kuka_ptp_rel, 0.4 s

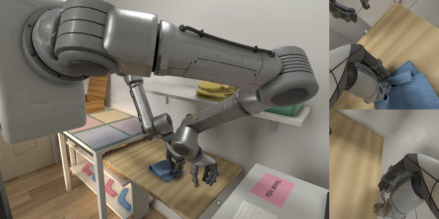R joints 68 53 -107 116 -158 69 -60, 497 -238 817, 0 0 -100, 97 -26 0, 30, tips 15 27 135, 25 74 135, 6 74 135, -12 74 132. L joints 83 16 -133 85 28 -9 53, 545 -50 763, 13 21 -97, -1 98 21, 0, tips 18 -49 131, 26 -63 136, 7 -60 135, -12 -55 131. Torso joints 817. Base. Camera -69 -563 1299, 70 66 -29, 69 -72 2

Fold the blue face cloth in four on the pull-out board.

R: GRIP(30.5)
L: PTP_REL {A1 0.24, A2 -1.42, A3 -0.22, A4 -1.04, A5 0.98, A6 0.21, A7 0.18}
L: GRIP(11.4)
L: SET_thumb({thumb_x -6.1, thumb_y 44.5, thumb_z 19.3})
L: SET_index({index_x 4.1, index_y -28.8, index_z 10.8})
L: SET_middle({middle_x 0.3, middle_y -18.5, middle_z 5.9})
L: SET_ring({ring_x 0.0, ring_y -13.0, ring_z -0.1})
